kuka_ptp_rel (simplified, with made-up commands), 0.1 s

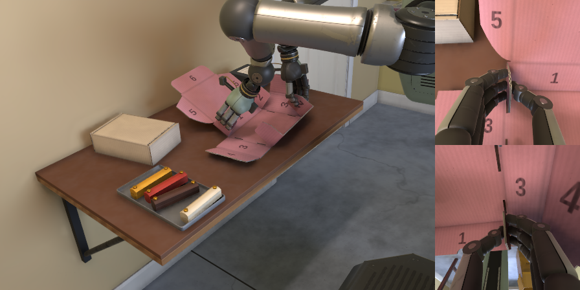R joints 100 21 -117 86 -72 19 -118, 525 -131 62, -18 -1 -98, 4 -100 1, 0, tips 0 -9 144, 23 5 145, 0 6 146, -23 7 146. L joints 100 21 -124 98 -51 -30 -104, 653 107 61, 59 2 -81, 3 -100 -1, 0, tips 0 9 144, 23 -7 147, 0 -6 146, -23 -5 145. Torso joints 657. Base. Camera -146 1100 695, 57 -66 -49, -79 -61 -8

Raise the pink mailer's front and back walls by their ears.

R: PTP_REL {A1 -0.23, A2 0.14, A3 -0.05, A4 0.22, A5 0.87, A6 -1.47, A7 0.33}
L: PTP_REL {A1 -0.30, A2 0.07, A3 -0.58, A4 1.59, A5 0.49, A6 -3.70, A7 1.09}
